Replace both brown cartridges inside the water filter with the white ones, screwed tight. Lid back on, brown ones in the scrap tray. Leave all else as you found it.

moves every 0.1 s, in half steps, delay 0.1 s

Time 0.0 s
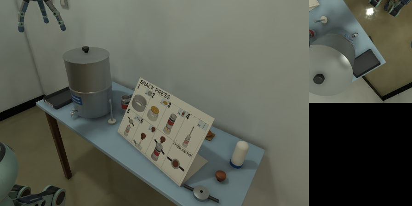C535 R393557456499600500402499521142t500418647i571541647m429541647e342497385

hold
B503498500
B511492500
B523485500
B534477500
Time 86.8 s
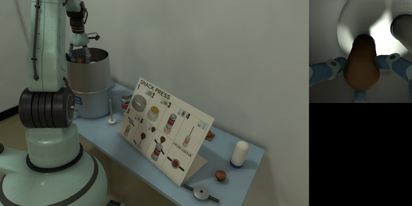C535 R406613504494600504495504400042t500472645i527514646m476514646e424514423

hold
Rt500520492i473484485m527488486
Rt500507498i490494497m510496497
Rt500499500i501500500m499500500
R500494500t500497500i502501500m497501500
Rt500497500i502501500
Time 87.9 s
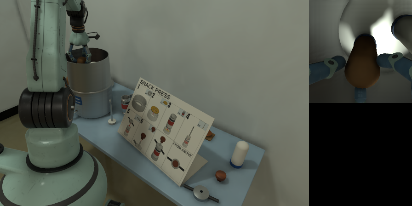C535 R406612504493600505494505400049t500468646i530516646m473515647e424514422

R500486500494566502500
R500488500494592505500t500499500m497502500
R500492500494610505500
R500496500492616506500t500498500i500501500
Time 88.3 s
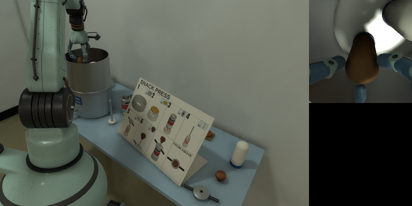C535 R406610504494600505444500417050t500468646i530516646m472516647e424513422

R500500500492618506500t500498501
R500502500494618505500
R498502501494616505500
R498500501493616508500
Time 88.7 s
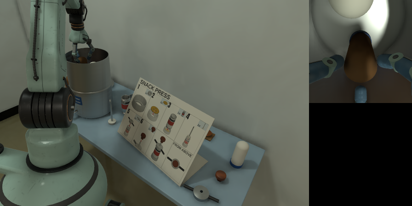C535 R406609504495600504401495491053t500466647i530517646m471517646e424514422

R500500500493616508500
R502500499494616505500
R500500500494616505500
R500500500495616506500t500499500
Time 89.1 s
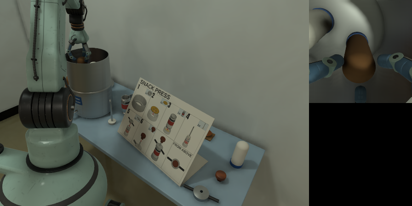C535 R406610504495600504430493571053t500466647i530517646m470517646e424514422

R500502500493616508500
R500500500493616508500
R500500500494616505500i500501500
R498502501494616505500
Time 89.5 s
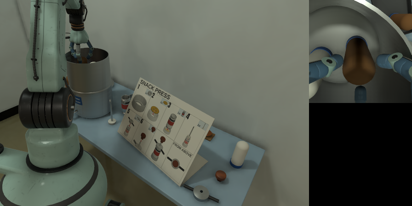C535 R406610504494600504510496599053t500465647i530516646m470517646e424514422

R498502501494616505500
R501500502495618506500
R500500500495616506500
R500500500493616508500
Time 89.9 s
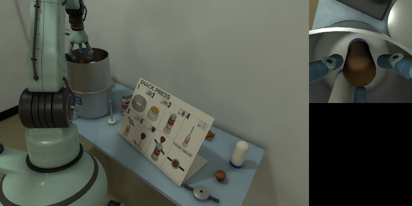C535 R406610504494600504583502556054t500465647i530517646m470517646e424514422

R500502500492616506500
R500502500494616505500
R500502500494616505500
R500504500495618506500
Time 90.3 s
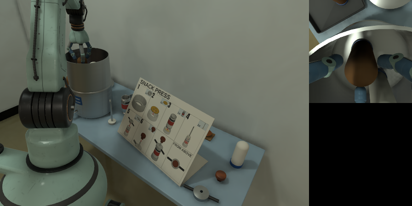C535 R406610504494600504596507472054t500465647i530517646m470517646e424514422

R500508500495614506500
R500512500494602505500
R500514500495584504500t500506500i495497500m505497500
R500510500498548501500t500512500i490494500m510494500
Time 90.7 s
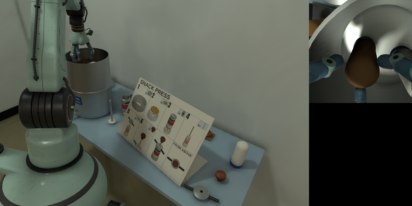C535 R406612504494600504546506411053t500465647i530517646m470517646e424514423

Rt500509500i493496500m507496500
R500500500500502500500t500504498i492496497m508496497
Rt500514493i478488489m521488489
Rt500525486i466481478m533481478
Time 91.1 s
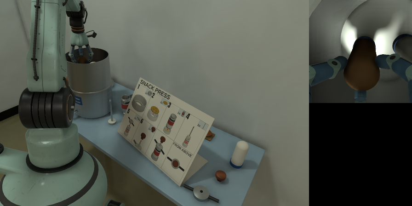C535 R406613504494600504533506406044t500471647i528515647m474515647e424514423

R500500500500494500500t500526487i465481478m534481478
R500498500502466499500t500525487
R500498500503432498500m533482479
R500498500505406496500
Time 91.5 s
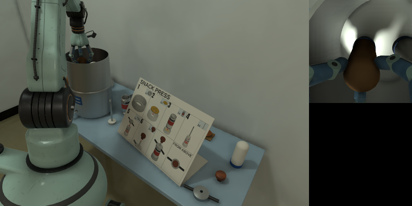C535 R406613504494600504549506413041t500473645i526515646m475514646e424514423

R498498501506392495500
R498498501507384492500
R498496501507382492500
R498496501509380491500i467481479m534484480
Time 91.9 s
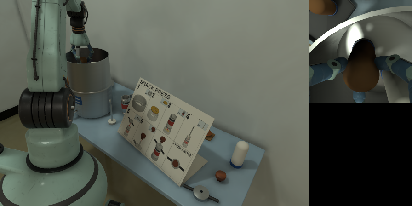C535 R406613504493600504597507476041t500473645i526515646m474513645e424515423

R500496503510382493500
R500496503508384494500
R500496503508382494500
R501496504509382496500
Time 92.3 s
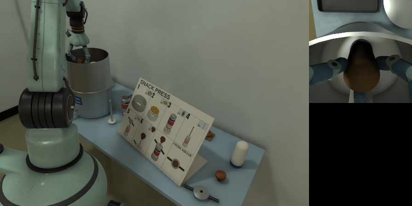C535 R406613503494600502580503560041t500473645i526515646m474514645e424515424

R499494506509384496500t500523488i467479477m534484480
R499494506510384497500
R498494504510384497500
R496494505509384496500
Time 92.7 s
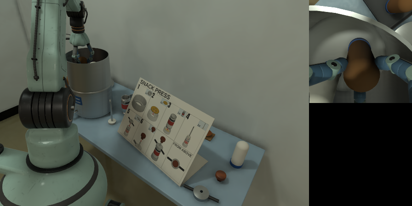C535 R407613504494600502504498600041t500473644i526514646m474514645e424515424

R496494505509384496500
R496494505510382497500
R495492504510382497500
R495492504510384497500
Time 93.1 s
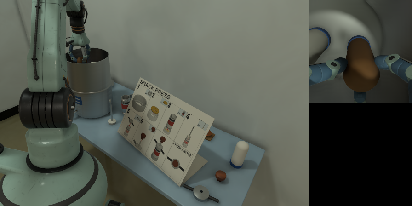C535 R407613504495600503426495567041t500473644i526514646m475514645e424515423

R495492504509384499500t500523490i466481477m535485479
R494492502508382497500
R496492501508384497500
R496492501509382499500
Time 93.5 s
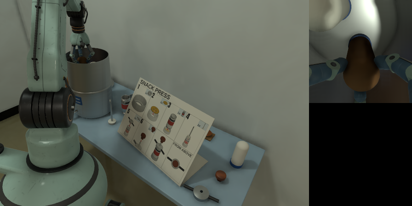C535 R407613504496600503401496485041t500472644i526514646m475514646e424515424

R496492501509384499500
R496492501509382496500
R497492500509386496500
R497492500508396497500
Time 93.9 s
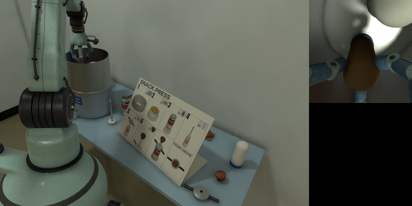C535 R406613504495600503448501415042t500472644i527513646m475514646e424514423

R497492500506416498500
R498492501503452500500
R500492500501484502500i465483479
hold
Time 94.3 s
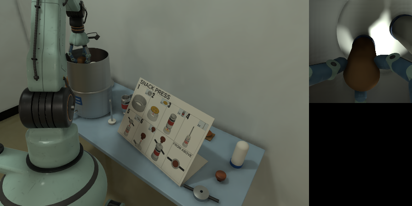C535 R406613504495600503496503400042t500472645i527514645m476514646e424515423

hold
Rt500518493i472486486m527487486
Rt500506498i490495497m510495497
Rt500499500i501500500m499500500
Rt500497500i502501500m497501500
hold
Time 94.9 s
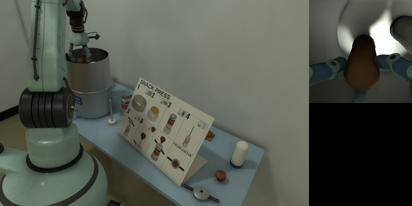C535 R406612504494600504496504400045t500471645i529515646m474515647e424514423

hold
R500500500500506500500
R499494498498534501500
R499486498497566502500
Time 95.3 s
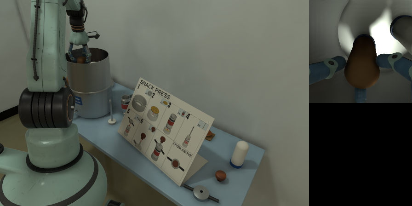C535 R406611504494600504490504401048t500469645i530515646m472516646e424514422

R500486500494592502500
R500492500492608503500
R498498501494616505500t500499500i500501500m498502500
R500500500494616505500t500497501
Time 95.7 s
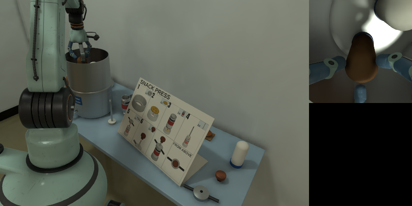C535 R406609504495600503428499431048t500469645i530515646m472516646e424514422

R500500500494618505500i501502501
R500502500495616504500m498501500
R500502500496616505500
R500500500496616505500t500499500
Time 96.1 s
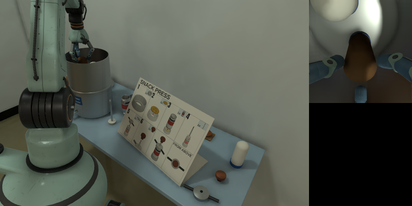C535 R406609504496600503401495512053t500466646i530517647m470518646e424514422

R500500500494618505500
R498500501494618505500
R498502501496614505500
R500502500496616505500
